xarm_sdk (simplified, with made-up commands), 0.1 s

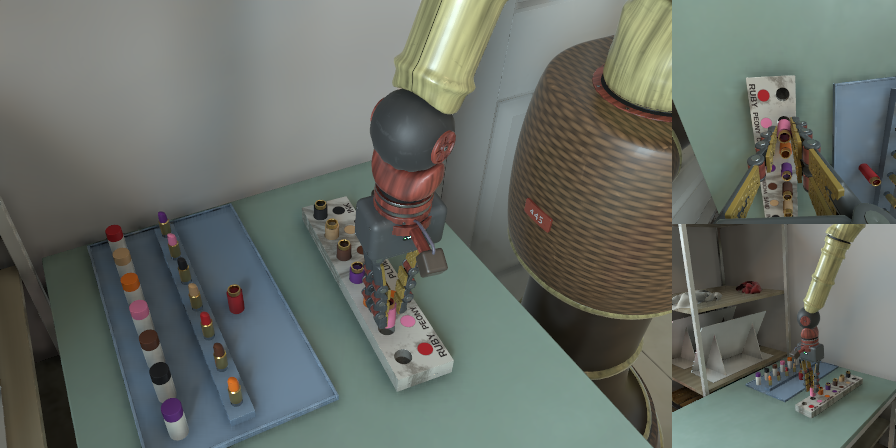R 515 88 861, 0 -7 -100, 100 -5 0, 20. Base. Camera 799 549 1480, -31 -68 -67, -91 42 0
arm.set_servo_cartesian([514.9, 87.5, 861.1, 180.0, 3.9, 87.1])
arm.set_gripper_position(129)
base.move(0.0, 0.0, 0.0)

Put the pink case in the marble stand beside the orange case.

arm.set_servo_cartesian([515.1, 87.7, 858.3, 179.9, 3.9, 87.2])
arm.set_gripper_position(93)
base.move(0.1, 0.0, 0.0)
